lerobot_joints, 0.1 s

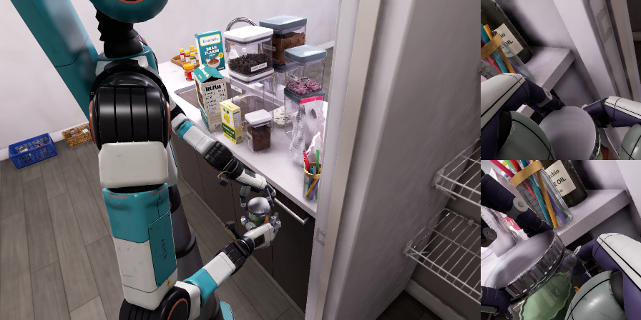R joints -14 24 -47 85 -138 -21 -132, 291 20 902, 27 91 -31, 96 -28 0, 93, tips 15 -12 122, 21 104 119, 3 105 123, -12 103 120, -28 101 99. L joints 11 39 -69 124 -7 -63 69, 284 19 967, -3 -17 -98, -97 25 -2, 69, tips 16 -10 123, 24 -95 122, 6 -95 123, -8 -29 64, -17 -31 57. Torso joints 660. Camera 72 -610 1650, 21 78 -59, 94 -32 -9
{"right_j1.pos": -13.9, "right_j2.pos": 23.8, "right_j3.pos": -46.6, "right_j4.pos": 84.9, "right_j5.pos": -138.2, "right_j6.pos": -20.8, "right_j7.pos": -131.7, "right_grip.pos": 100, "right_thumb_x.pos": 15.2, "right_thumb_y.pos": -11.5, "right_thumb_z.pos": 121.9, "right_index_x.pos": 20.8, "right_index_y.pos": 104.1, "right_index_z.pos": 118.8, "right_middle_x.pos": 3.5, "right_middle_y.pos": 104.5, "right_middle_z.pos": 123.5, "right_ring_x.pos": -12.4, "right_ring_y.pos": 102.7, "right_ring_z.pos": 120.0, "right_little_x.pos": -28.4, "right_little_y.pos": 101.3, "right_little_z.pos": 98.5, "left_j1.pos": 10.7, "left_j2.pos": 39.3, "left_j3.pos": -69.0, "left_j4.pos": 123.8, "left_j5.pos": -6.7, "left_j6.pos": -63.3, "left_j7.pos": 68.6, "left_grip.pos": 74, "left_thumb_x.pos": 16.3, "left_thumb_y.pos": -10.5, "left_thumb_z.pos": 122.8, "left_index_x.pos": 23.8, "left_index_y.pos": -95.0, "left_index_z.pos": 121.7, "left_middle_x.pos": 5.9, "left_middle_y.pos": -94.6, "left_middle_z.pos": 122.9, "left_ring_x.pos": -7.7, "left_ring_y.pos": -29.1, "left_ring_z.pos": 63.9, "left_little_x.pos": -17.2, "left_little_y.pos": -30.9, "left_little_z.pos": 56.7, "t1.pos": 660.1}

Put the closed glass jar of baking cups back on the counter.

{"right_j1.pos": -13.9, "right_j2.pos": 23.9, "right_j3.pos": -46.7, "right_j4.pos": 84.9, "right_j5.pos": -138.3, "right_j6.pos": -21.0, "right_j7.pos": -131.6, "right_grip.pos": 100, "right_thumb_x.pos": 15.3, "right_thumb_y.pos": -9.8, "right_thumb_z.pos": 122.1, "right_index_x.pos": 20.8, "right_index_y.pos": 104.1, "right_index_z.pos": 118.5, "right_middle_x.pos": 3.6, "right_middle_y.pos": 104.9, "right_middle_z.pos": 123.4, "right_ring_x.pos": -13.0, "right_ring_y.pos": 105.4, "right_ring_z.pos": 119.1, "right_little_x.pos": -28.8, "right_little_y.pos": 101.9, "right_little_z.pos": 97.9, "left_j1.pos": 10.6, "left_j2.pos": 39.1, "left_j3.pos": -69.0, "left_j4.pos": 123.9, "left_j5.pos": -6.9, "left_j6.pos": -63.5, "left_j7.pos": 68.6, "left_grip.pos": 58, "left_thumb_x.pos": 19.4, "left_thumb_y.pos": -53.5, "left_thumb_z.pos": 108.8, "left_index_x.pos": 22.5, "left_index_y.pos": -78.7, "left_index_z.pos": 123.9, "left_middle_x.pos": 6.1, "left_middle_y.pos": -67.1, "left_middle_z.pos": 119.2, "left_ring_x.pos": -8.0, "left_ring_y.pos": -29.4, "left_ring_z.pos": 62.3, "left_little_x.pos": -16.6, "left_little_y.pos": -30.8, "left_little_z.pos": 57.4, "t1.pos": 660.2}
